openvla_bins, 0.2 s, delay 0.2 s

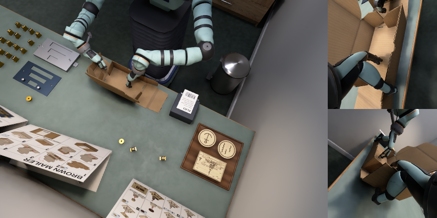R -334 -225 1106, 9 47 88, 76 54 -37, 30, tips 13 10 91, 13 70 91, 5 36 63. L -142 -154 1104, 24 18 95, 84 -52 -11, 80, tips 14 5 103, 18 -88 105, 4 -88 105. Base. Camera 1022, 8 -35 -93

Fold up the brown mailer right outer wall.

123 124 126 115 142 122 95 127 126 129 128 128 128 128 128 128 128 128 128 128 128 128 255 128 128 128 128 128 128 128 128 128 128 128 128
